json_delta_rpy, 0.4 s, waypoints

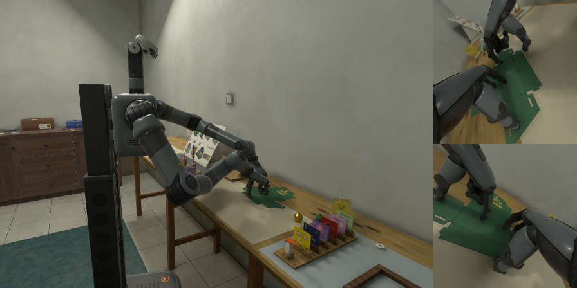R 581 -125 30, 9 1 -100, 100 -4 9, 43, tips 17 6 120, 27 87 123, 6 44 75, -13 40 67. L 618 -3 16, 1 -1 -100, -32 95 -1, 59, tips 16 5 124, 28 -97 125, 6 -44 68, -13 -41 60. Base. Camera 110 -1161 518, 24 95 -21, 97 -24 2

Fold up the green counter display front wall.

{"right": {"position": {"x": -4.5, "y": 2.0, "z": -15.2}, "rotation": {"roll": -0.1, "pitch": 0.0, "yaw": -1.1}, "grip": 0.34, "thumb": {"thumb_x": -0.1, "thumb_y": 7.3, "thumb_z": -12.0}, "index": {"index_x": -0.1, "index_y": -8.1, "index_z": -12.1}, "middle": {"middle_x": 0.0, "middle_y": 0.1, "middle_z": -0.3}, "ring": {"ring_x": 0.0, "ring_y": 0.0, "ring_z": 0.1}}, "left": {"position": {"x": -1.3, "y": 2.4, "z": -13.8}, "rotation": {"roll": 0.8, "pitch": 0.4, "yaw": 0.1}, "grip": 0.58, "thumb": {"thumb_x": 0.0, "thumb_y": -2.1, "thumb_z": 1.0}, "index": {"index_x": 0.0, "index_y": 1.0, "index_z": 0.3}, "middle": {"middle_x": 0.0, "middle_y": -0.2, "middle_z": 0.8}, "ring": {"ring_x": 0.0, "ring_y": 0.0, "ring_z": 0.8}}}
